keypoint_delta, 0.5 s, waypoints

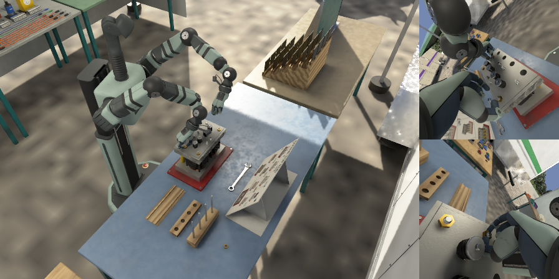R -139 1232 1078, 0 100 0, -87 0 -50, 6, tips 14 27 90, 15 52 92, 5 37 53, -8 35 48. L 24 1148 1238, 0 100 0, 50 0 86, 15, tips 14 -20 91, 14 -58 91, 5 -37 63, -8 -34 55. Base. Camera 1428, -1 74 68, 100 1 0

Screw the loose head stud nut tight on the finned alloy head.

R501500500506501501497501498t500498500i500503499m500500501r500500500 L500500501497500496502500503t499500499i500500501m500500500r500500499 B500500500
